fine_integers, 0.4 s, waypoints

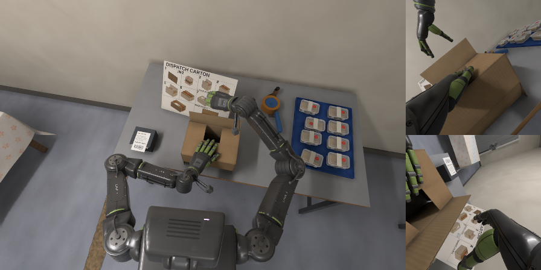R 620 -111 1124, 56 -12 -82, 21 98 0, 96, tips 15 -12 123, 21 106 124, 4 106 126, -12 107 122, -28 105 102. L 403 -55 948, 31 -19 -93, -84 40 -36, 28, tips 55 -104 74, 27 -142 99, 4 -152 103, -18 -144 98, -40 -123 85. Base. Camera 54 -47 1977, 43 1 -90, 2 -100 0
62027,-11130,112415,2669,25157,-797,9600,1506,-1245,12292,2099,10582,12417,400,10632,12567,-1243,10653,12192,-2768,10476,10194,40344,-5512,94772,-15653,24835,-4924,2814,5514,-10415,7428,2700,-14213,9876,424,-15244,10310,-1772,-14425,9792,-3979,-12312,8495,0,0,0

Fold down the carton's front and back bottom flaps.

61663,-11087,110105,2667,25160,-803,9600,1510,-1262,12316,2141,10529,12427,401,10587,12543,-1248,10638,12120,-2836,10454,10192,40074,-5350,93716,-15892,25176,-4276,1320,5513,-10420,7421,2594,-14111,9879,537,-14617,10946,-1693,-13656,10542,-3977,-12242,8476,-18,24,0
